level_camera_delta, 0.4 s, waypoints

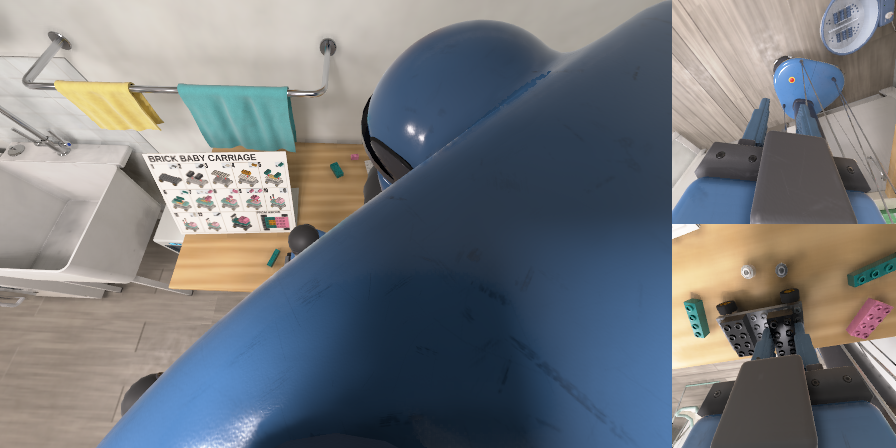R -76 763 199, 0 100 0, 100 0 -4, 31. L -328 735 -107, 0 100 0, 60 0 80, 40. Base. Head -53 66. Camera 825, 0 91 41, 100 0 0

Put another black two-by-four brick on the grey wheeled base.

R499504500500500500469 L500500500 B500500500
